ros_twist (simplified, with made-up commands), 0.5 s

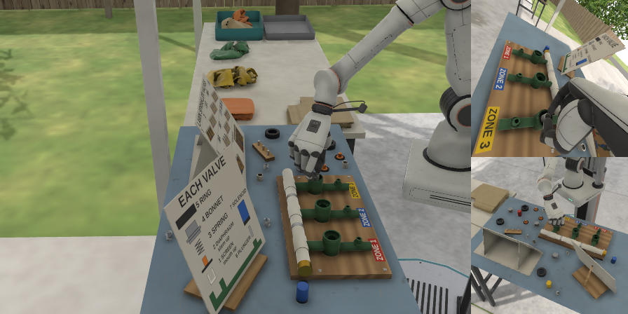R 448 225 926, 0 -6 -100, 16 98 -6, 3, tips 25 48 155, 26 82 157, 9 63 94, -14 59 84, -31 58 76. Base. Camera 192 1454 1723, 34 -79 -51, -92 -38 -1

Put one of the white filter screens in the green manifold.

twist: {linear: {x: 0.000, y: -0.002, z: -0.002}, angular: {x: 0.05, y: -0.01, z: -0.02}}
gripper: {position: 0.000}
thumb: {thumb_x: 0.000, thumb_y: 0.000, thumb_z: 0.000}
index: {index_x: 0.000, index_y: 0.000, index_z: 0.000}
middle: {middle_x: 0.000, middle_y: 0.000, middle_z: 0.000}
ring: {ring_x: 0.000, ring_y: 0.000, ring_z: 0.000}
little: {little_x: 0.000, little_y: 0.000, little_z: 0.000}
cmd_vel: {linear: {x: 0.000, y: 0.000}, angular: {z: 0.000}}
